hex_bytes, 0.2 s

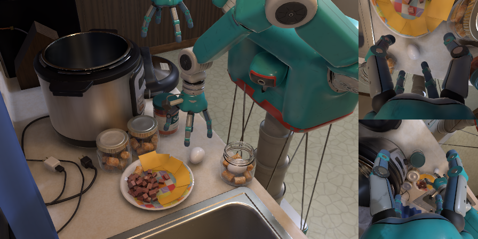R -36 396 942, 0 100 0, 43 0 -90, 126, tips 0 -73 123, 72 0 123, 0 72 123, -72 0 123. L 25 629 769, -6 99 -12, -99 -4 14, 111, tips 0 68 123, 63 0 123, 0 -57 129, -19 0 131. Camera 739, 0 61 79, 100 1 0

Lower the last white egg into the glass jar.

8008008008008008000008008008008008008008008008008008008007F180889B7FE8047F01B28008008008008008008007F2800800800800
